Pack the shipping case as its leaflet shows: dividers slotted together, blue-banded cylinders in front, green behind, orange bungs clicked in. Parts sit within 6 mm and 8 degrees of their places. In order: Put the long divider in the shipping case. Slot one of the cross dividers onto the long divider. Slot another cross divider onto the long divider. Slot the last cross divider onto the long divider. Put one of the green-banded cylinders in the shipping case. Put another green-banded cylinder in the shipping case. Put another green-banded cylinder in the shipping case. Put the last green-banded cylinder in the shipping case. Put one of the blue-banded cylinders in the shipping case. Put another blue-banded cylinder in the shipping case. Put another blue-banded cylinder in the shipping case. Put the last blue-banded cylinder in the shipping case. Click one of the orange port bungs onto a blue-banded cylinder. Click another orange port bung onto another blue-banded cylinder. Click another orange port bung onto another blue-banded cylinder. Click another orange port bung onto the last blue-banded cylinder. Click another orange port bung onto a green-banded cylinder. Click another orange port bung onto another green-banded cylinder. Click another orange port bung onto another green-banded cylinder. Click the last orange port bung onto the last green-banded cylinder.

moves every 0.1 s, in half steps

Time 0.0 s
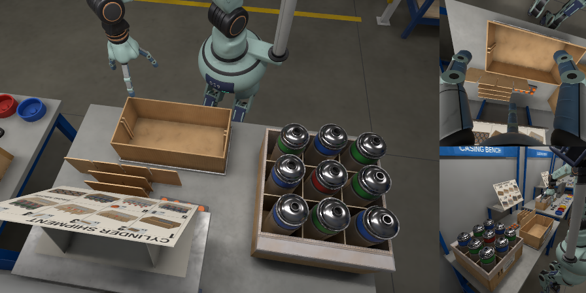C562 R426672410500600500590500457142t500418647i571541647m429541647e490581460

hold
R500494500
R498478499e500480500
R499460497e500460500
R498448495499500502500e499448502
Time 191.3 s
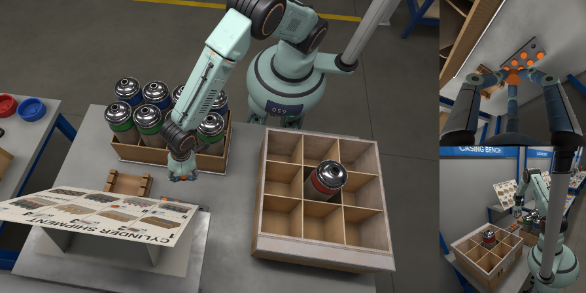C562 R467712338494600495509495401020t500483645i516509646m484509646e519593386

R457406559
R453414566503502499500
R450420571
R446428576
R441434580
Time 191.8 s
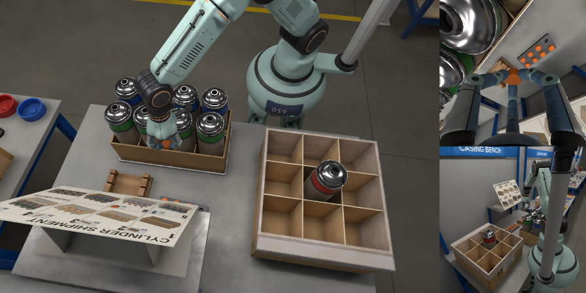C562 R454689357495600495509496400020t500483645i516510646m484509646e519582401

R439442584
R438450587
R435456593
R434462594
R431472595
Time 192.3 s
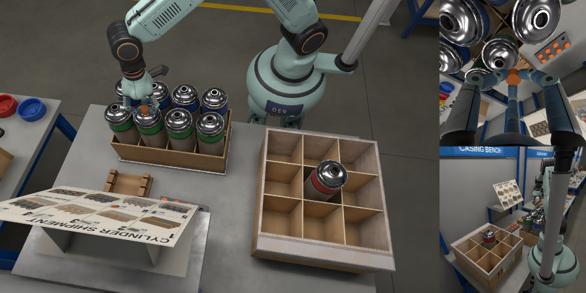C562 R436675381495600495509496400020t500483645i516510646m484509646e515580413

R432482593
R430492597
R433500596
R436508591
R443512581
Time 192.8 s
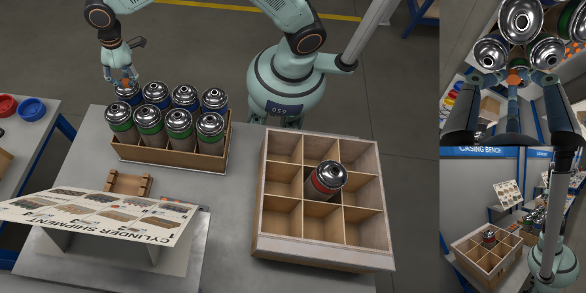C562 R418674406495600495509496400020t500483645i516510646m484509646e503586423

R456512565
R470508541
R485504521
hold
hold
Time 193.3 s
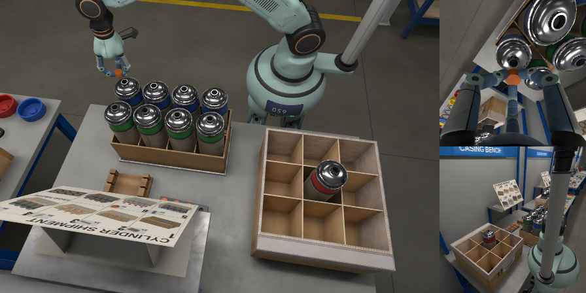C562 R411675417495600496509496400020t500483645i516510646m484509646e498591427

hold
hold
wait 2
R504514502498500499500
R507528504
R504530505498500499500
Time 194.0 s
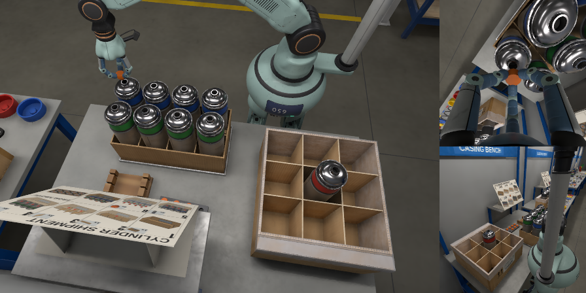C562 R412678417495600495508496400020t500483645i516510646m484509646e498591427

R504524502
R502520501
R500520500
R500520500
R500520500
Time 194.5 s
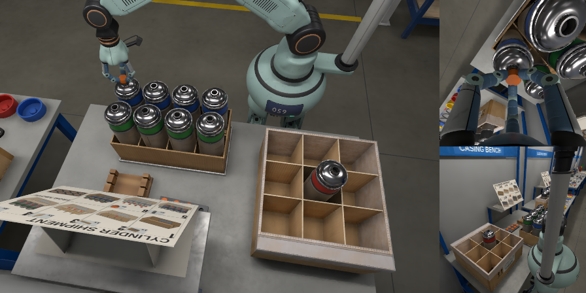C562 R412684417495600495508495400020t500483645i516510645m484509645e497593427

R501522498
R501526498
R498522499
hold
R500510500
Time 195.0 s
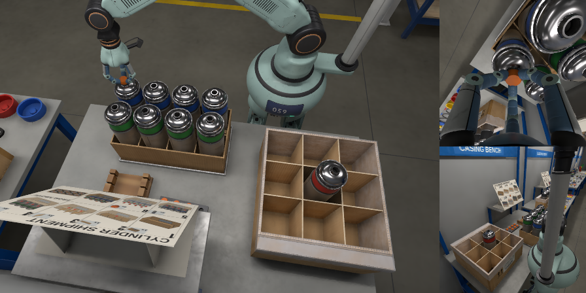C562 R412685417494600495509495400020t500483645i516510645m484509645e496593427

R500502500
R500500500
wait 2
R500500500t500511495i486492492m514492492
R498498499t500501500i499500500m501500500
Rt500498500i502501500m498501500
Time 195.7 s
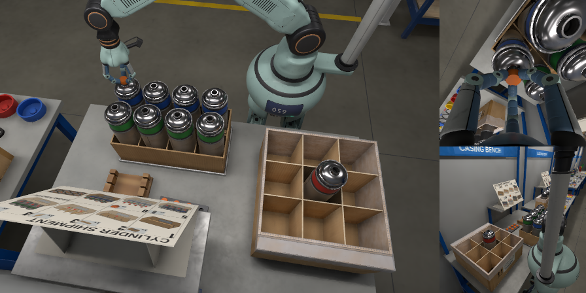C562 R412685417495600495508495400022t500483646i517510646m483510646e496593427

R501494498t500496500i503502500m497502500
R503478495t500492500i505503500m494503500
R507460486t500491500i506503500m494504500
R524446463t500494501i505502501m496503501
R540444435
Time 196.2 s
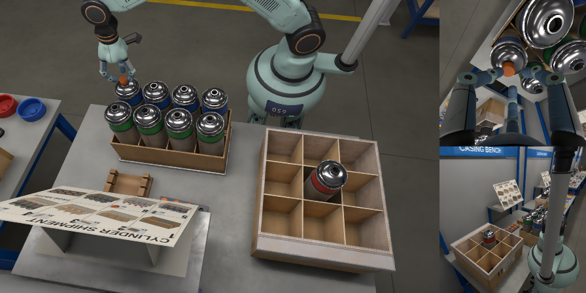C562 R414677413495600495508495400038t500473646i523513646m477514646e500589426

R553456410
R561480398
R562508397
R560528396
R559538398
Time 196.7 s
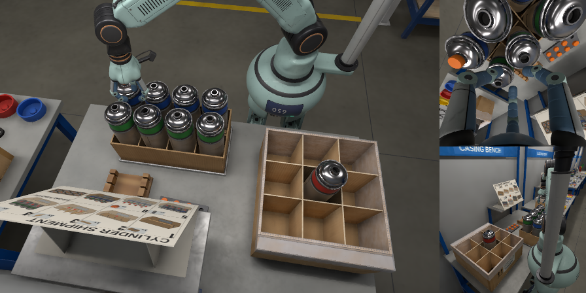C562 R429673390495600495508496400039t500472647i524514647m476514647e511582415

R562540397
R562542397
R561542398
R560542400500500500500
R561544398
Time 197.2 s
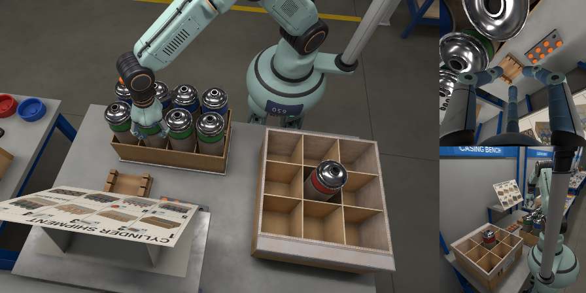C562 R447686359495600496508496400039t500472647i524514647m476514647e516584402

R555552405
R553564410
R548582419
R540596431
R532606447
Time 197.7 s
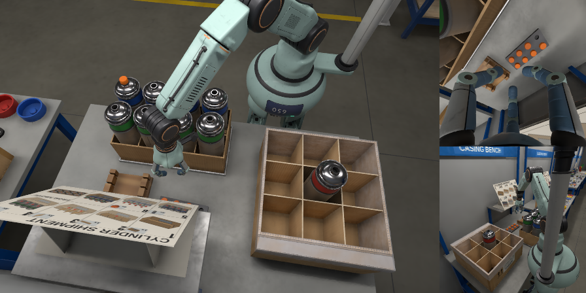C562 R461705336495600496508496400039t500472647i524514647m476514647e517594387

R525614459
R520618465
R518620469499498502500
R516612472
R515604474
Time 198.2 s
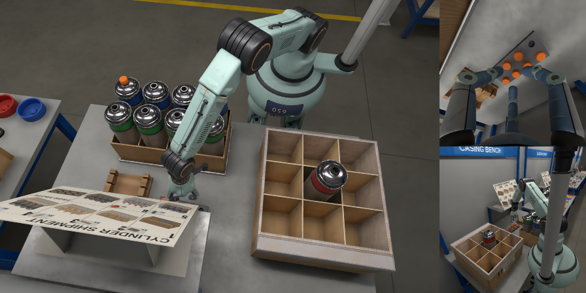C562 R467737326495600496509497400039t500472647i524514647m476514647e513614374

R510580480
R508556488
R504526493
R501508498
hold
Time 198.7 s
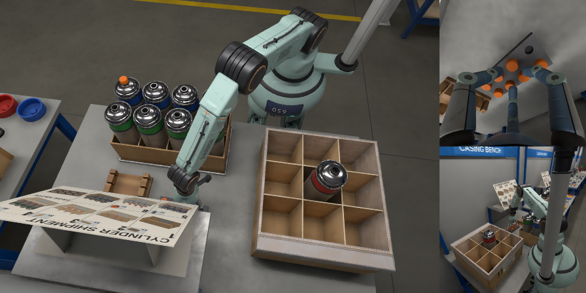C562 R468749322494600496509496400039t500472647i524514647m476514647e512624370

hold
hold
hold
hold
R500518500
R500534500
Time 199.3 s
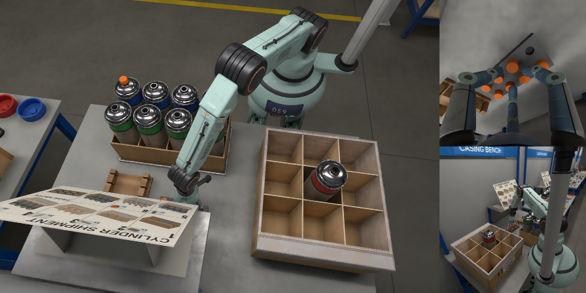C562 R468752323495600496509496400039t500472647i524514647m476514647e512625369

R498540499
R498536499
R498532499
R498526499
R500516500
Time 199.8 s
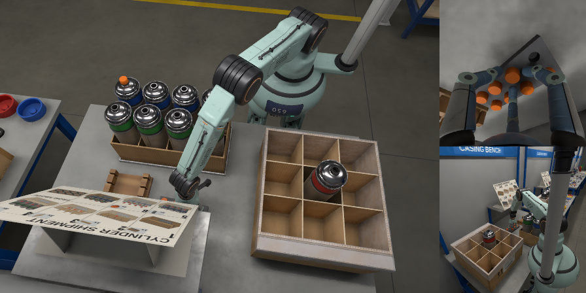C562 R468761322495600496509496400039t500472647i524514647m476514647e510633368

hold
hold
Rt500506500i495497500m505497500
Rt500512500i490494500m510494500
Rt500512500i489494500m511493500
Rt500503499i496498499m504497499
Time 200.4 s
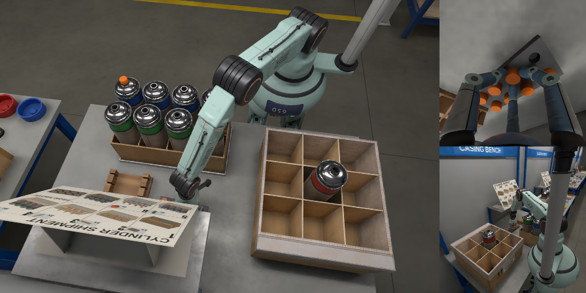C562 R468761322494600496509496400024t500481647i518510647m483510647e510633368

Rt500509495i488493493m512493493
R500502500t500517490i478487485m522487485
Rt500522488i473485481m527485481
Rt500522488
hold
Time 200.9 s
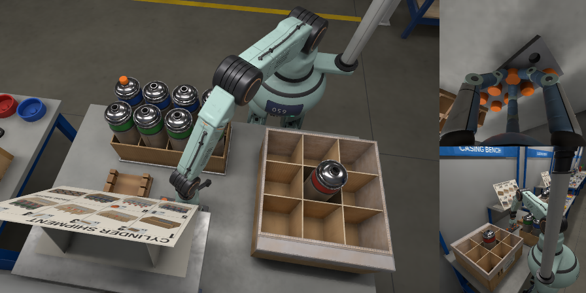C562 R468761322494600496509496400020t500482646i516509646m484509646e510633368

Ri474485482m526485482
hold
R500498500
R500488500
R500474500
R500462500
R499452502
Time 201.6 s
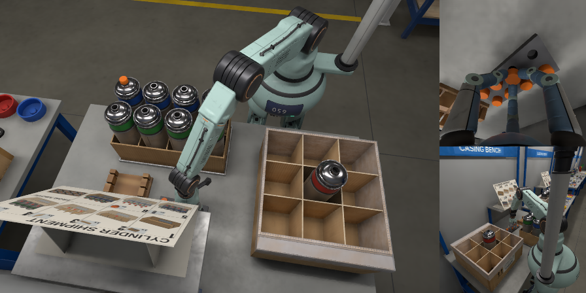C562 R468756322494600495509496401020t500482646i516509646m484509646e511629369

R495434509
R494418517
R488404532
R483394547
R482392554
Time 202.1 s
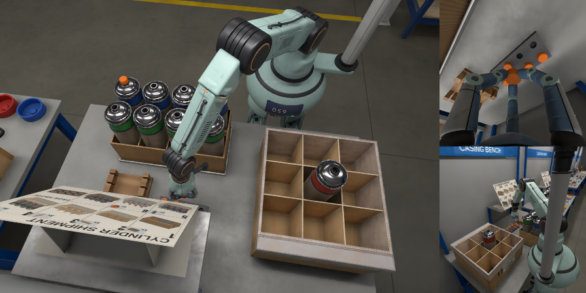C562 R465733329494600495509495401020t500482646i516509646m484509646e513610377

R482392554
R482390554
R480392557
R479396563
R476402569
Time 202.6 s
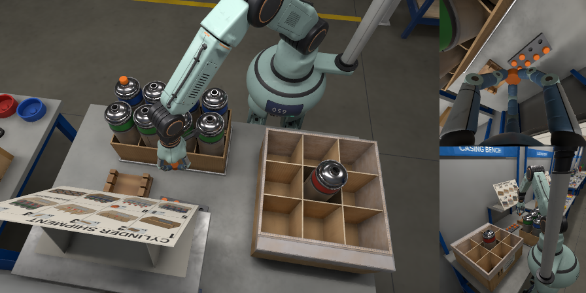C562 R461706343494600495509495401020t500482646i516509646m484509646e518589392

R473410580
R471422588
R466432597
R463444603
R461454608
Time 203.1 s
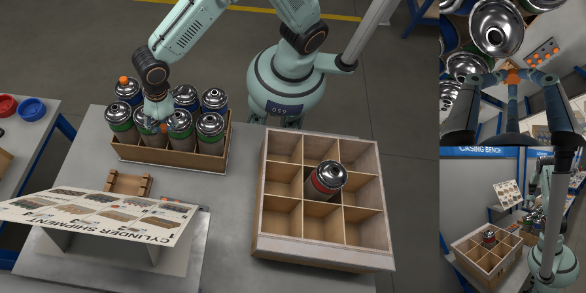C562 R452683369494600495509495401020t500482646i516509646m484509646e522577408

R462462611
R462472613
R462480613
R462488609
R465492599
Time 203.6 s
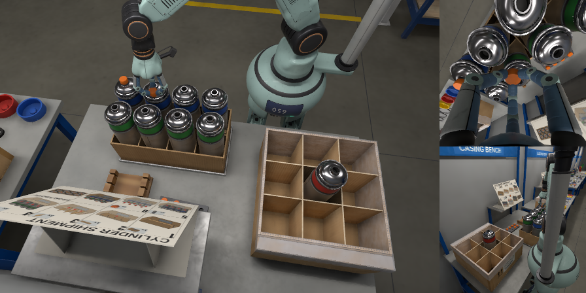C562 R442676399494600495509495401020t500482646i516509646m484509646e520574421

R474498577
R484500550
R492500525
hold
hold
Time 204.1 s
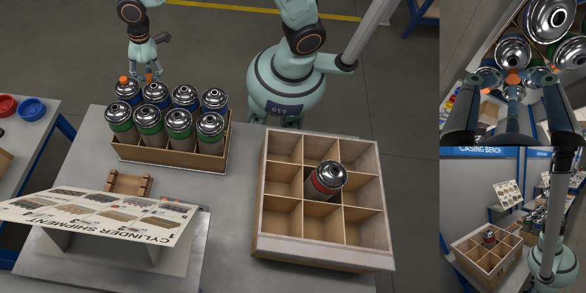C562 R438675412494600495509496401020t500482646i516509646m484509646e518574425

hold
hold
hold
hold
R503514504501502498500
R508528506
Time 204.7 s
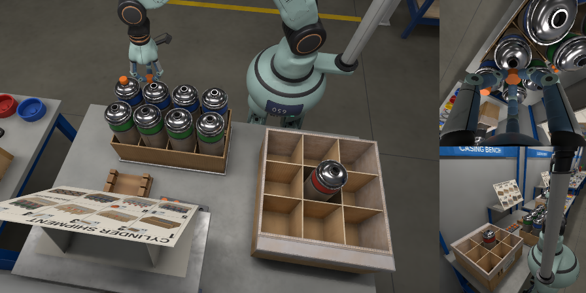C562 R438678412495600496508496400020t500482646i516509646m484509646e518575425

R508530506
R505524503
R502520501
R500520500
R500520500i474484482
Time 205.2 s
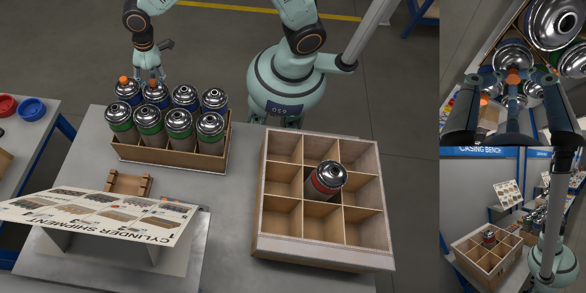C562 R439683413495600496508496400020t500483645i516509646m485509646e516576425

R500522500
R498524499
R498526499
R500520500
hold
